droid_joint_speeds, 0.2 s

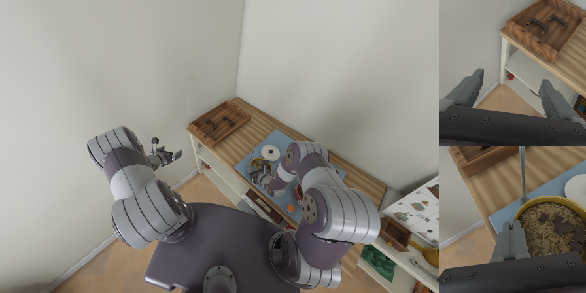R joints -8 26 69 89 155 56 -3, 440 -59 886, 65 44 -62, 56 -83 1, 4. L joints 53 -13 85 90 -65 -42 -161, 380 389 987, 78 3 -62, 3 -100 -1, 94. Torso joints 783. Base. Camera 13 20 1649, 57 15 -81, 26 -97 0

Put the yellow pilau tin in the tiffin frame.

[0.01, 0.08, 0.19, -0.27, -0.01, 0.00, 0.00, 1.00, 0.00, 0.00, 0.00, 0.00, 0.00, 0.00, 0.00, 0.00, 0.000, 0.000, 0.000, 0.00]
